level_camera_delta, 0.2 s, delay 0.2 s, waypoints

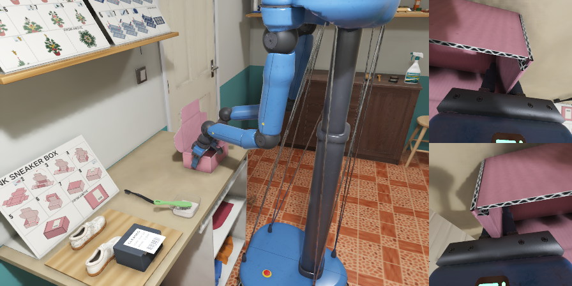R -32 782 1470, -32 93 16, -42 0 -91, 13. L -119 773 1285, -34 92 16, -43 0 -90, 22. Base. Camera 807, -1 46 89, 100 3 0

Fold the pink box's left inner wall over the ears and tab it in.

R499504500500501502491 L499503497499500499490 B500499500
